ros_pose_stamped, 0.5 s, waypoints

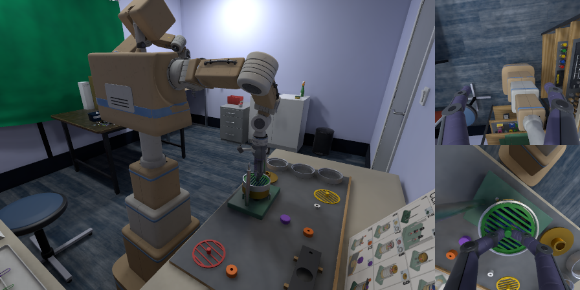R 122 -517 125, 0 0 -100, 80 60 0, 8, tips 0 -12 145, 0 13 146. L 411 148 353, 0 0 -100, 0 -100 0, 126, tips 0 75 146, 0 -74 147. Base. Camera -599 -846 590, 74 55 -38, 59 -81 0
right_pose: {position: {x: 0.1221, y: -0.5170, z: 0.1255}, orientation: {x: -0.449, y: -0.894, z: 0.001, w: 0.000}}
right_gripper: {position: 0.0083}
right_thumb: {thumb_x: 0.0000, thumb_y: -0.0121, thumb_z: 0.1454}
right_index: {index_x: 0.0000, index_y: 0.0128, index_z: 0.1458}
left_pose: {position: {x: 0.4107, y: 0.1484, z: 0.3526}, orientation: {x: -1.000, y: 0.000, z: 0.001, w: 0.001}}
left_gripper: {position: 0.1261}
left_thumb: {thumb_x: 0.0000, thumb_y: 0.0746, thumb_z: 0.1460}
left_index: {index_x: 0.0000, index_y: -0.0741, index_z: 0.1465}
base: {forward: 0.0000, left: 0.0000, turn_left: 0.000}

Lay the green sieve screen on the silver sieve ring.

right_pose: {position: {x: 0.1225, y: -0.5165, z: 0.1319}, orientation: {x: -0.452, y: -0.892, z: 0.000, w: 0.000}}
right_gripper: {position: 0.0067}
right_thumb: {thumb_x: 0.0000, thumb_y: -0.0127, thumb_z: 0.1454}
right_index: {index_x: 0.0000, index_y: 0.0134, index_z: 0.1459}
left_pose: {position: {x: 0.4105, y: 0.1487, z: 0.3526}, orientation: {x: -1.000, y: 0.000, z: 0.001, w: 0.001}}
base: {forward: -0.0002, left: 0.0000, turn_left: 0.000}
